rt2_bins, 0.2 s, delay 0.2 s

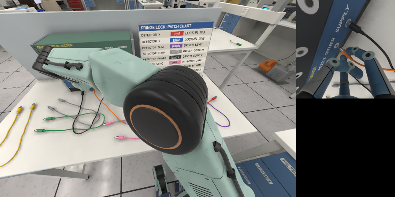R 539 424 918, 56 -1 -83, -83 1 -56, 17, tips 0 28 102, 12 2 146, -10 -1 143. Base. Head -9 49. Camera 96 198 1276, 65 -10 -75, -15 -99 0

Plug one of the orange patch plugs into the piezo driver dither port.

0 131 128 128 128 128 128 252 128 128 128 128 128 128 128 128 128 128 128 128 128 128
